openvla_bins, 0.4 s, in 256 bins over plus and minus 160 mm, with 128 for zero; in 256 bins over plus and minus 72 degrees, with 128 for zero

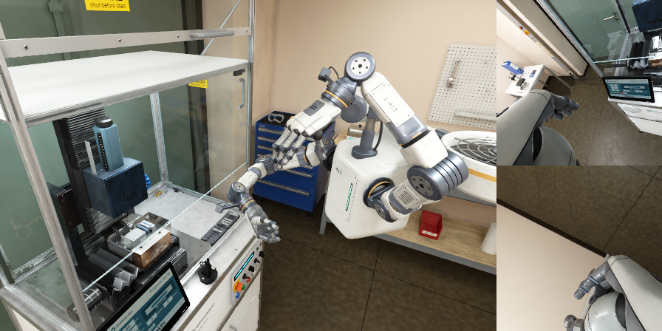R 89 220 962, 65 9 -76, 18 95 26, 12, tips 15 27 124, 15 66 125, 6 44 74, -10 40 66, -21 39 60. L 118 -17 682, -2 89 46, 96 -11 26, 96, tips 15 12 123, 21 -106 124, 4 -106 125, -13 -107 122, -28 -104 102. Camera 938, 2 -89 -45

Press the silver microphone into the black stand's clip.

88 117 130 130 190 73 32 128 128 128 128 128 128 128 128 128 128 128 128 128 128 128 128 128 128 128 128 128 255 128 128 128 128 128 128 128 128 128 128 128 128 128 128 128
